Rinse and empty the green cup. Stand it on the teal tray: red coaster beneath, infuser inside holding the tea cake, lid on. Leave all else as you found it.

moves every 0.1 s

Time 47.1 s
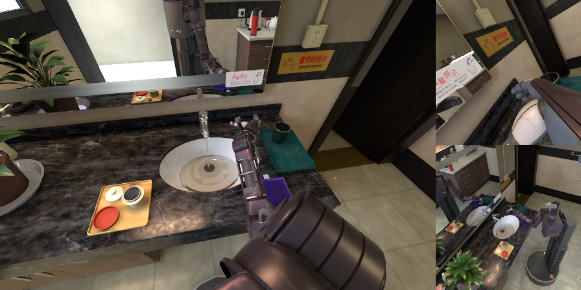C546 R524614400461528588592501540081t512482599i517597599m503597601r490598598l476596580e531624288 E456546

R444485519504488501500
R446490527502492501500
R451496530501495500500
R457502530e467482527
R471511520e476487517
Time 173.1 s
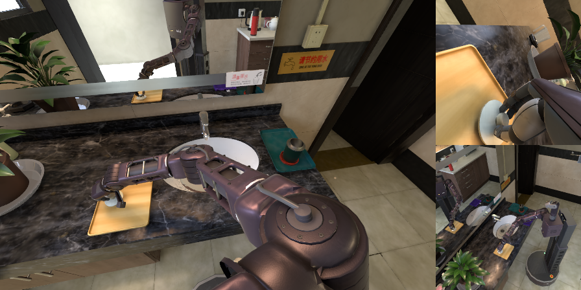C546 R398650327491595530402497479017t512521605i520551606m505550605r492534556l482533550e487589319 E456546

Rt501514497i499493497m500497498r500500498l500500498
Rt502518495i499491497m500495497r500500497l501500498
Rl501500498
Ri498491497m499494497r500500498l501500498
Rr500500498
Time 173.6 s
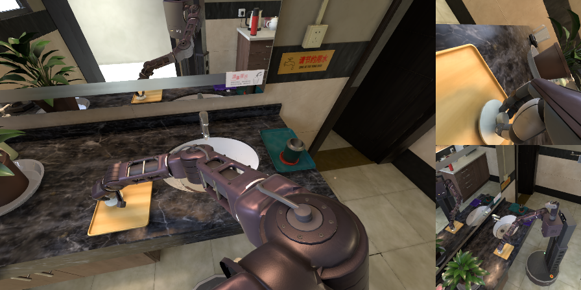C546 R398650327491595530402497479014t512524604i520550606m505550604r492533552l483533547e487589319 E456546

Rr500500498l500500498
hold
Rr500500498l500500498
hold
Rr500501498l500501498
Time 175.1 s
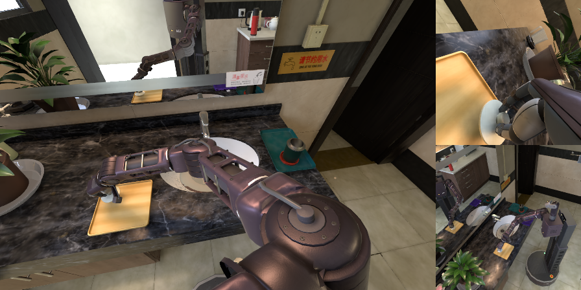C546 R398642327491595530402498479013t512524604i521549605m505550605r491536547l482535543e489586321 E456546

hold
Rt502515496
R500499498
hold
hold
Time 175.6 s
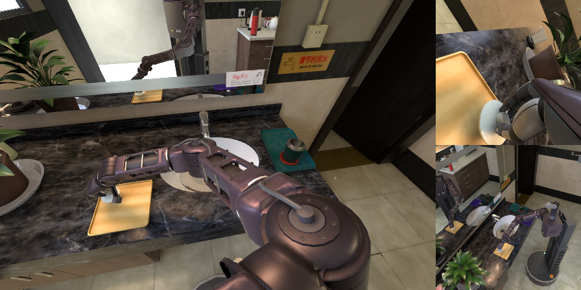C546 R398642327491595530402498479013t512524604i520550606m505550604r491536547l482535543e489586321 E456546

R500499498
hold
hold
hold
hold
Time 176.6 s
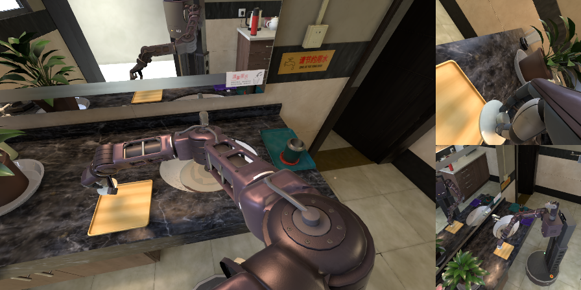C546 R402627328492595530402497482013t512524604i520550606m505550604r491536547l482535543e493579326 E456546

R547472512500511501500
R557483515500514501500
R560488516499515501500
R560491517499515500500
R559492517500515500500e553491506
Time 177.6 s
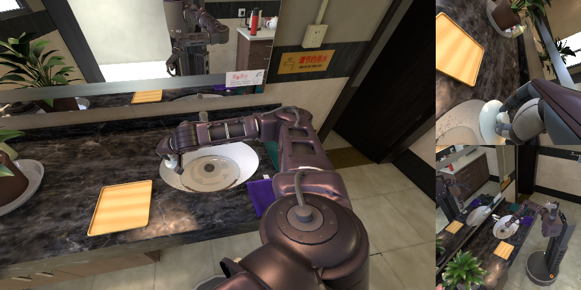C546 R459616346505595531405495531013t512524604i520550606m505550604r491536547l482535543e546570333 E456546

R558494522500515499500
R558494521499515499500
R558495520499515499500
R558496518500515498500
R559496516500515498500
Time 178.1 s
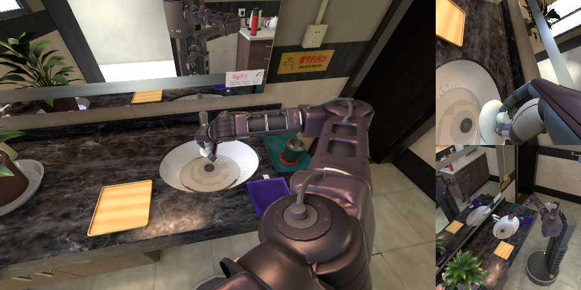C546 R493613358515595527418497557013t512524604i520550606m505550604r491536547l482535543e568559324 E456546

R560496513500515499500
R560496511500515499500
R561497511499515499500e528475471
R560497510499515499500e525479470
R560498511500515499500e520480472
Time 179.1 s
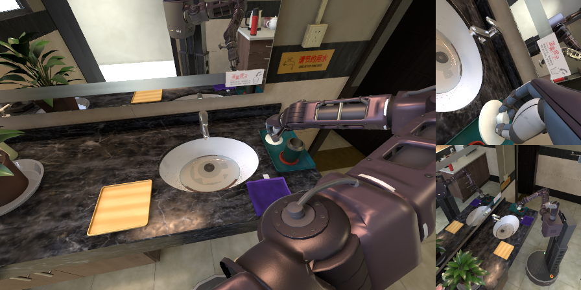C546 R553611371527595515457499590013t512524604i521549605m505550605r491536547l482535543e590536299 E456546

R559500517501515500500
R557501516501515499500
R547507514501512499500
R535514510500509500500
R519518506500505500500t503516495i498492497
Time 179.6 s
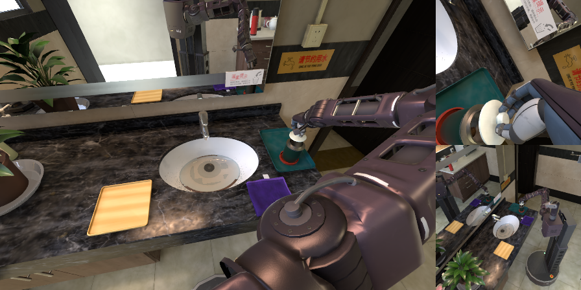C546 R582616378529595508479498598013t512524604i521549605m505550605r491536547l482535543e590535298 E456546

R507518502
R499511500
hold
hold
hold
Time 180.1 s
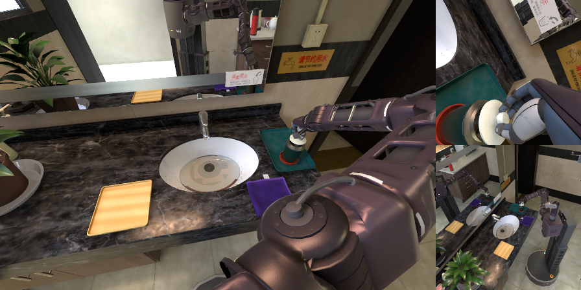C546 R582620379530595508480498598013t512524604i521549605m505550605r491536547l482535543e589538300 E456546

hold
hold
R498500500
hold
hold
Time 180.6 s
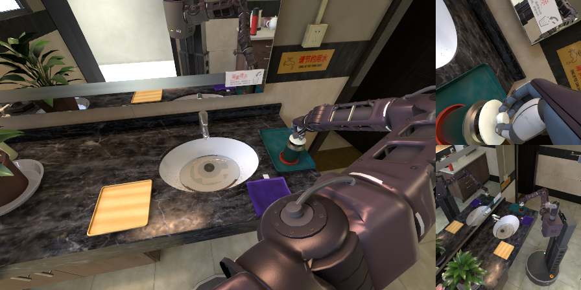C546 R582620379530595508480498598013t512524604i521549605m505550605r491536547l482535543e589538300 E456546

R499499500
hold
hold
Rt504516495i497491497
hold
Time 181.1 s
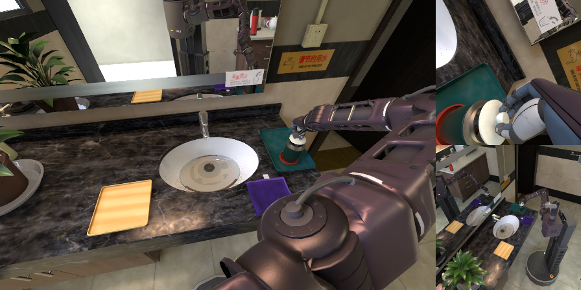C546 R582620379530595508480498598013t513524604i520550606m505550605r491536547l482535543e589538300 E456546

hold
hold
hold
hold
hold
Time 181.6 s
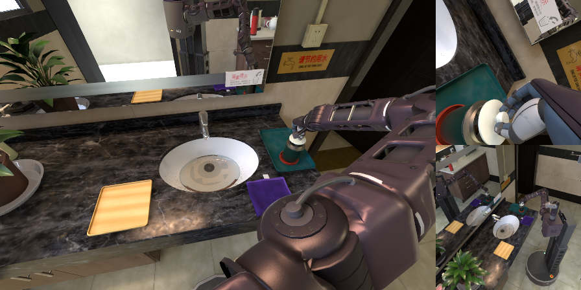C546 R582620379530595508480498598013t514524604i519550606m505550605r491536547l482535543e589538300 E456546

hold
Rt501515495
hold
hold
R499504499
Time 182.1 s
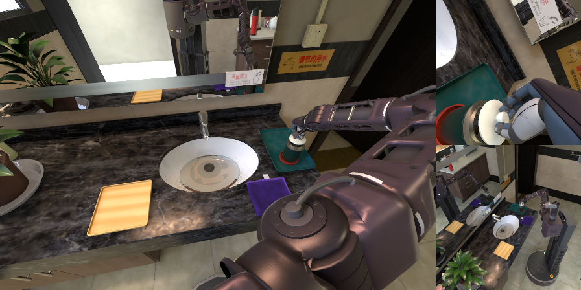C546 R582620379530595508480498598013t514524604i519550606m505550605r491536547l482535543e589538300 E456546

R499508499
R499509499
R500508499
R500507499t500515495
R499506500
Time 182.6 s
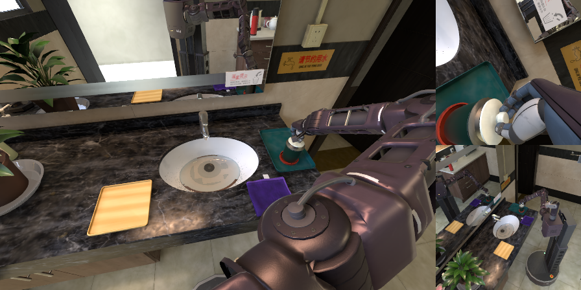C546 R583624379530595508480498598013t513524604i519550606m505550605r491536547l482535543e589541302 E456546

hold
R498504499
hold
hold
R499504499
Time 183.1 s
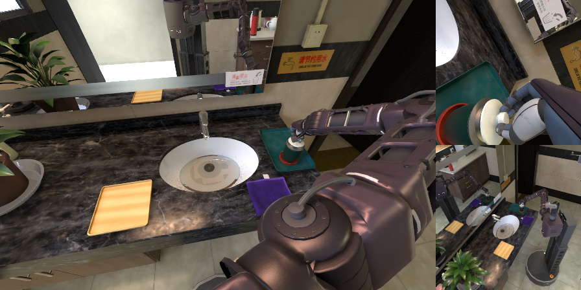C546 R583624380530595509480497598013t512524604i519550606m505550605r491536547l482535543e589541302 E456546

hold
hold
hold
hold
hold
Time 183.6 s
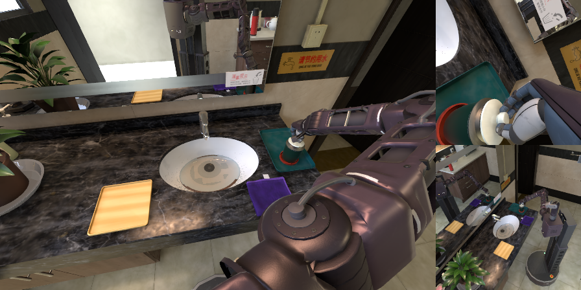C546 R583624380529595509480497598013t512524604i519550606m505550605r491536547l482535543e589541302 E456546

hold
hold
hold
hold
hold
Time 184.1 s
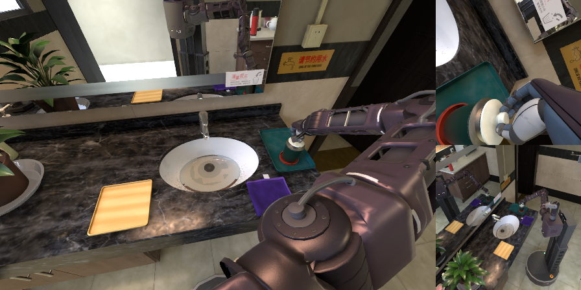C546 R583624380529595509480497598013t512524604i519550606m505550605r491536547l482535543e589541302 E456546

hold
hold
hold
hold
hold
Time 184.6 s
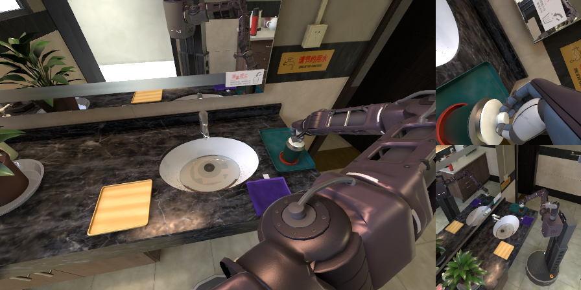C546 R583624380529595509480497598013t512524604i519550606m505550605r491536547l482535543e589541302 E456546

hold
hold
hold
hold
hold
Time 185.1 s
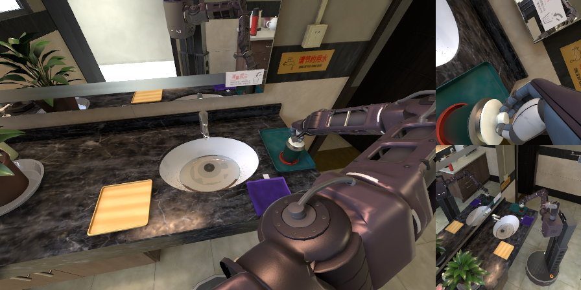C546 R583624380529595509480497598013t512524604i519550606m505550605r491536547l482535543e589541302 E456546

hold
hold
hold
hold
hold
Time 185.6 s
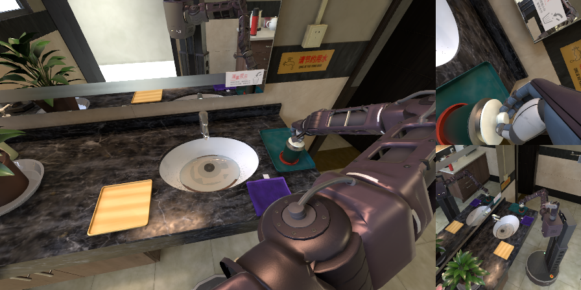C546 R583624380529595509480497598013t512524604i519550606m505550605r491536547l482535543e589541302 E456546

hold
hold
hold
hold
hold
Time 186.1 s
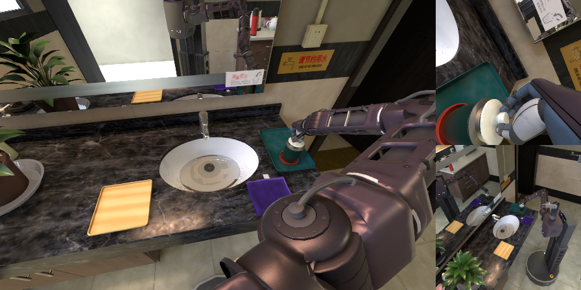C546 R583624380529595509480497598013t512524604i519550606m505550605r491536547l482535543e589541302 E456546

hold
hold
hold
hold
hold
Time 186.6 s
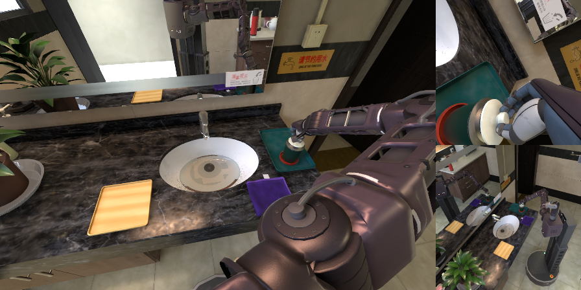C546 R583624380529595509480497598013t512524604i519550606m505550605r491536547l482535543e589541302 E456546

hold
hold
hold
hold
Rt502515496i499491497m500493497
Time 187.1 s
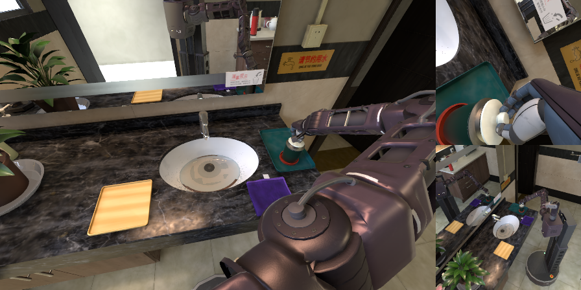C546 R583624380529595509480497598013t512524604i519550606m505550605r491536547l482535543e589541302 E456546

hold
hold
hold
R499501500
R499499499500500499500
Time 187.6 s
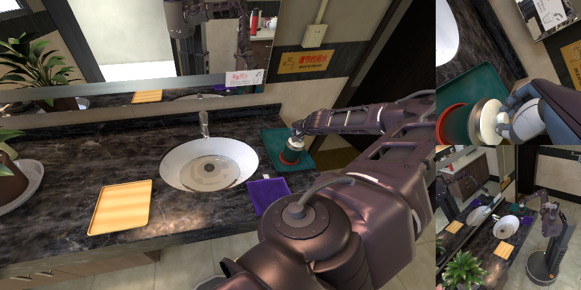C546 R583624379530595508480498598013t512524604i520550606m505550605r491536547l482535543e589541302 E456546

R499499500502500497500
R499499500504500496500
R499499500503500497500
hold
hold
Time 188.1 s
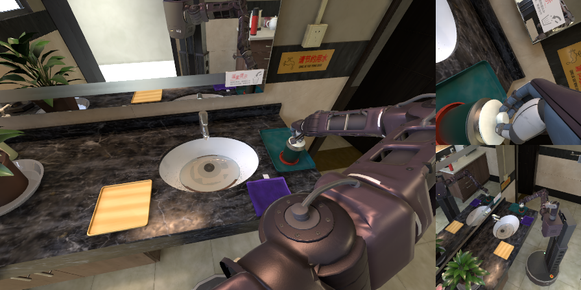C546 R583624379533594512480495598013t512524604i520550606m506550605r491536547l482535543e590542301 E456546

hold
hold
hold
hold
hold
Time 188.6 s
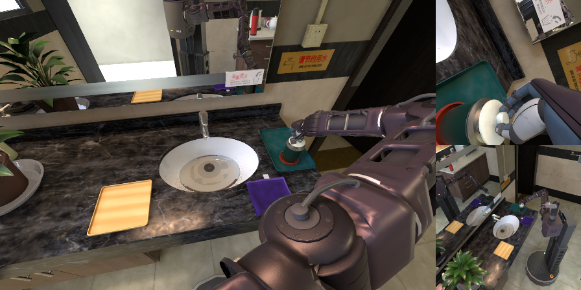C546 R583624379533594512480495598013t512524604i520550606m506550605r491536547l482535543e590542301 E456546

hold
hold
hold
hold
hold
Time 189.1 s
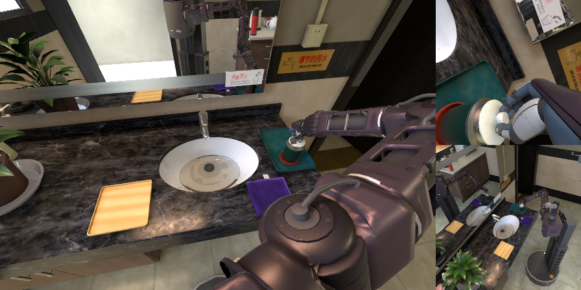C546 R583624379533594512480495598013t512524604i520550606m506550605r491536547l482535543e590542301 E456546

hold
hold
R499502499
R499504499t503515496
R499504500
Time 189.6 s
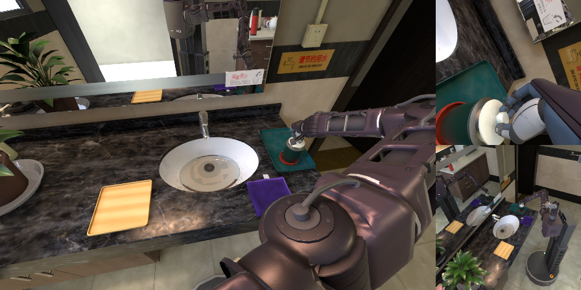C546 R583625379533594512480495598013t513524604i520550606m506550605r491536547l482535543e590543301 E456546

hold
hold
hold
hold
hold
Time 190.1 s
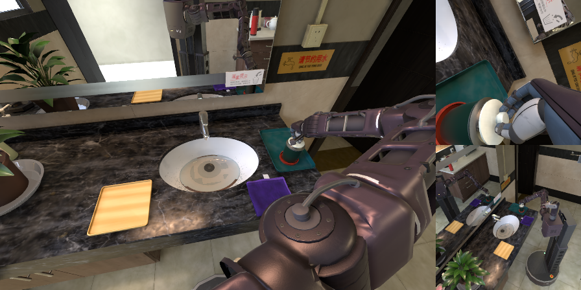C546 R583625380533594512480495598013t513524605i520550606m506550605r491536547l482535543e589543301 E456546

hold
hold
hold
hold
hold
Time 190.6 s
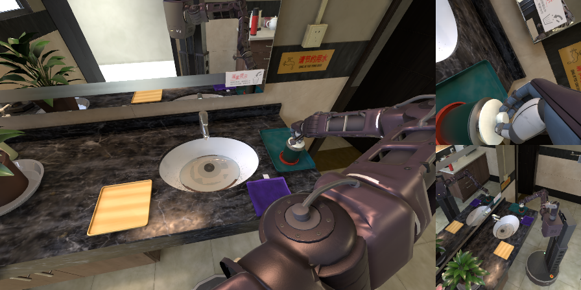C546 R583625380533594512480495598013t513524605i520550606m506550605r491536547l482535543e589543301 E456546

hold
hold
hold
hold
Rt501512497i499493498m499495498
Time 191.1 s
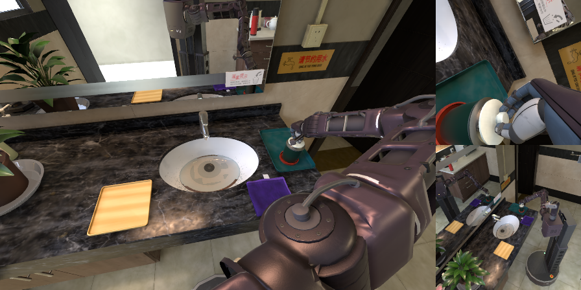C546 R583625380533594512480495598013t513524605i520550606m505550605r491536547l482535543e589543301 E456546

Rt500505499i500497499m500498499
Rt500499500i500501500m500501500
Rt500497500i500503500m500503500
Rt500496500i500505500m500505500
Rt501487499i501517499m500516499r500498502l500499501
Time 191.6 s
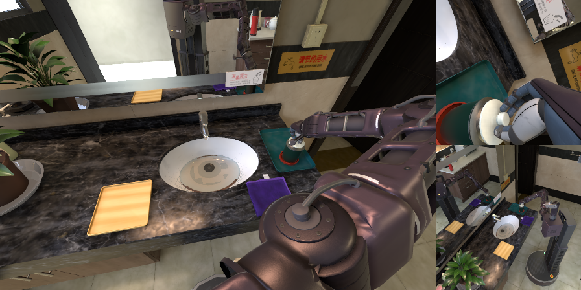C546 R583625379533594512480495598022t512520605i520554606m505555605r491536547l482535543e589543301 E456546

Rt500491500i500518499m500513500r500498505l500498505
Rt500495500i499510499r500499505l500499503
Ri499501500r500500503
Rt500501500r500500502l501500501
R498498499i500498500
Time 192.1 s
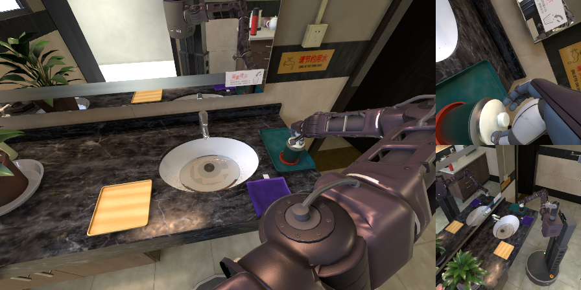C546 R583625379533594512480495598041t513513605i520567605m505566605r491534553l482533547e589543301 E456546

R499490499r500500502
R498480499l500500501
R493468500r500500502l500500501e503487491
R484460500l500500501
R471458501l500500501
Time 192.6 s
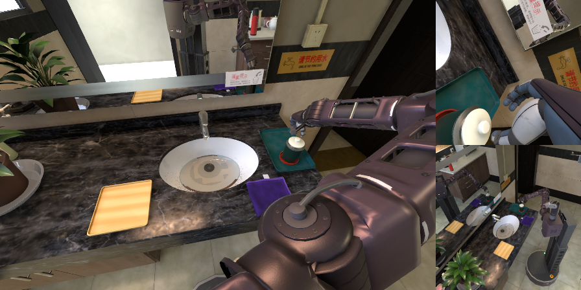C546 R580613380533594512480495598040t513513605i520566605m505566605r491534555l482533548e590538298 E456546

R458461501l500500501
R455467502l500500501
R460473502
R471480501
R480486500l501500501
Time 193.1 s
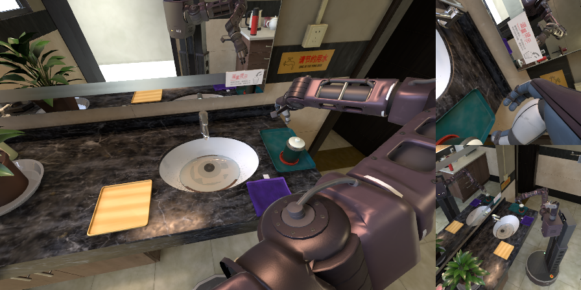C546 R560596380534593512480495598040t513513605i520566605m505566605r491534555l482533549e589536300 E456546

R488492500
hold
hold
hold
hold
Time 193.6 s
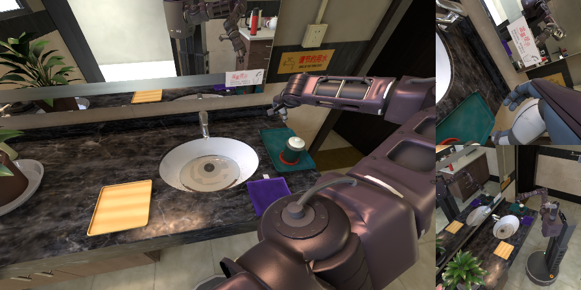C546 R558595380533594512480495598040t513513605i520566605m505566605r491534555l482533550e588536301 E456546

hold
hold
hold
hold
hold
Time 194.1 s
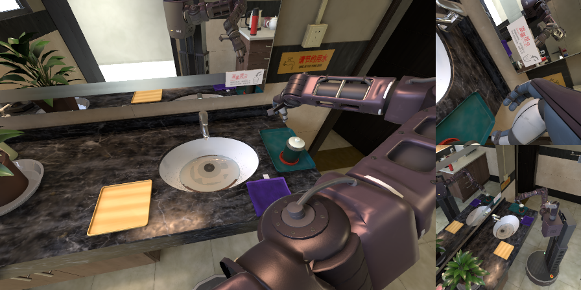C546 R558595380533594512480495598040t513513605i520566605m505566605r491534555l482533550e588536301 E456546

hold
hold
hold
hold
hold
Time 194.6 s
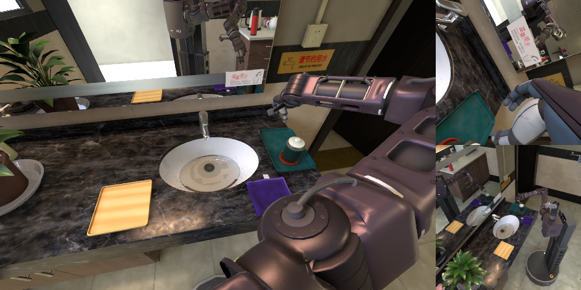C546 R558595380533594512480495598040t513513605i520566605m505566605r491534555l482533550e588536301 E456546

hold
hold
hold
hold
hold
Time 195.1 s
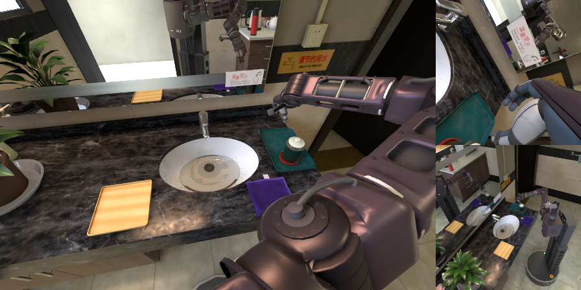C546 R558595380533594512480495598040t513513605i520566605m505566605r491534555l482533550e588536301 E456546

hold
hold
hold
hold
hold
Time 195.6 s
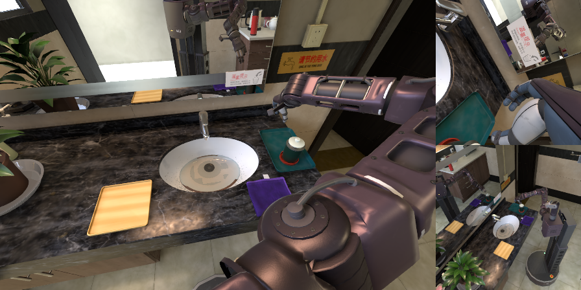C546 R558595380533594512480495598040t513513605i520566605m505566605r491534555l482533550e588536301 E456546

hold
hold
hold
hold
hold
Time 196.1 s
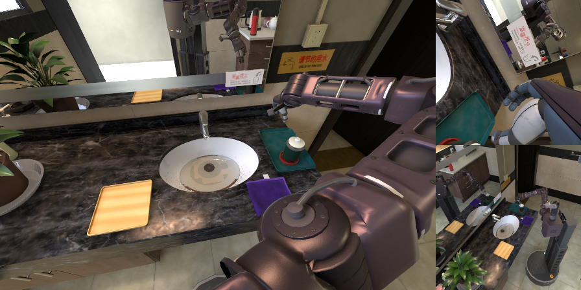C546 R558595380533594512480495598040t513513605i520566605m505566605r491534555l482533550e588536301 E456546

hold
hold
hold
hold
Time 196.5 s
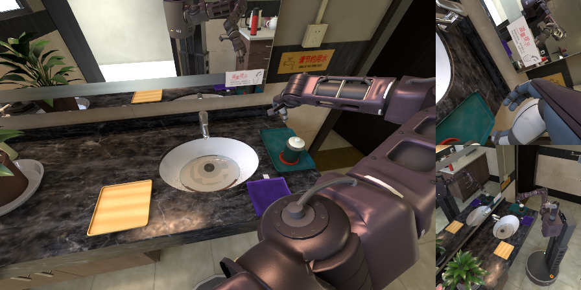C546 R558595380533594512480495598040t513513605i520566605m505566605r491534555l482533550e588536301 E456546

hold
hold
hold
hold
hold
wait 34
done
